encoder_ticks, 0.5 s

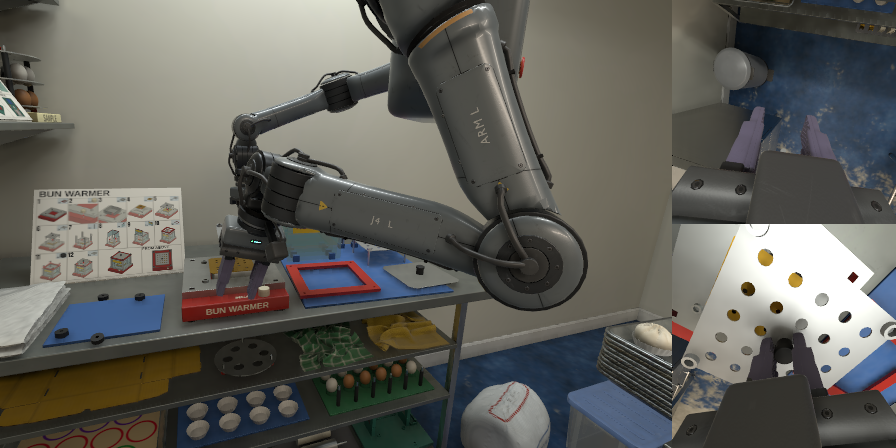R joints 78 19 -106 61 -68 0 134, 570 -169 196, -1 1 -100, -2 -100 -1, 21. L joints -33 5 2 137 -34 -82 -10, 296 224 217, 34 0 -94, -67 -69 -25, 42. Torso joints 674. Base. Camera -79 687 482, 38 -89 -25, -91 -40 5
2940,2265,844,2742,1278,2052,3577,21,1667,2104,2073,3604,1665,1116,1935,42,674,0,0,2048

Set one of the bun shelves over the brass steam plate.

2901,2111,806,2501,1308,2115,3510,0,1668,2098,2076,3604,1663,1116,1931,42,673,0,0,2048
